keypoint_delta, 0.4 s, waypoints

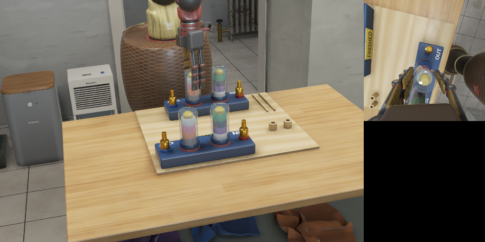R 1 640 1632, 0 100 -1, -46 0 89, 61. Base. Camera 769, -2 44 90, 100 6 0

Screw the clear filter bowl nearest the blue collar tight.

R500501500542500557458498445 B500500500
